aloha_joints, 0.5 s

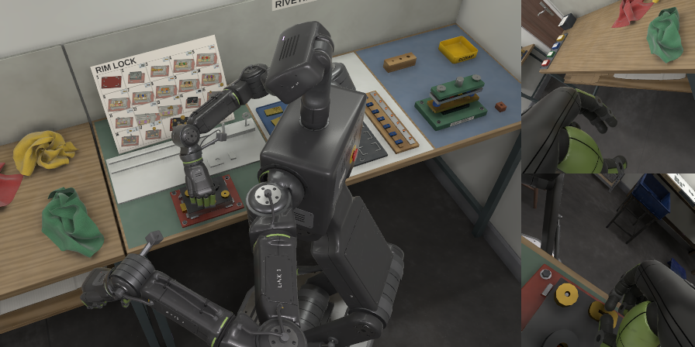R joints 61 22 -84 95 96 -72 -69, 330 18 864, 1 -1 -100, -70 71 -1, 0, tips 18 35 106, 19 55 108, 6 44 74, -10 40 66, -21 39 60. L joints 87 119 -74 123 95 -63 6, 300 484 1101, 0 -1 -100, -100 0 0, 36, tips 15 -21 125, 24 -72 126, 6 -72 126, -10 -40 66, -22 -39 60. Torso joints 470. Base. Camera -233 861 2169, 27 -59 -76, -92 -39 -2
[1.516, 2.069, -1.287, 2.149, 1.663, -1.106, 0.107, 0.38, 0.015, -0.021, 0.125, 0.024, -0.072, 0.126, 0.006, -0.072, 0.126, -0.010, -0.040, 0.066, -0.022, -0.039, 0.060, 1.063, 0.381, -1.459, 1.654, 1.684, -1.257, -1.203, 0.00, 0.018, 0.035, 0.106, 0.019, 0.055, 0.108, 0.006, 0.044, 0.074, -0.010, 0.040, 0.066, -0.021, 0.039, 0.060, 0.470, 0.000, 0.000, 0.000]

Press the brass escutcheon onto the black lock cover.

[1.515, 2.068, -1.287, 2.148, 1.663, -1.105, 0.107, 0.38, 0.015, -0.021, 0.125, 0.024, -0.072, 0.126, 0.006, -0.072, 0.126, -0.010, -0.040, 0.065, -0.021, -0.039, 0.059, 1.049, 0.377, -1.465, 1.634, 1.675, -1.249, -1.222, 0.00, 0.018, 0.041, 0.106, 0.019, 0.051, 0.107, 0.006, 0.044, 0.074, -0.010, 0.040, 0.066, -0.021, 0.039, 0.060, 0.470, 0.000, 0.000, 0.000]
